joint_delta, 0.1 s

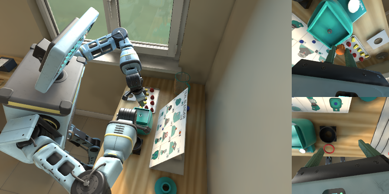R joints 126 43 -103 123 -82 82 -102, 400 -166 197, 0 0 -100, 0 -100 0, 110. L joints 127 28 -110 113 86 -76 106, 464 114 165, 20 8 -98, -36 93 0, 29. Torso joints 447. Base. Camera 447 -607 1005, 4 68 -74, 100 -5 1

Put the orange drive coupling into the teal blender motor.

R500500500500500500500500 L484446515485493501505486 B500500500
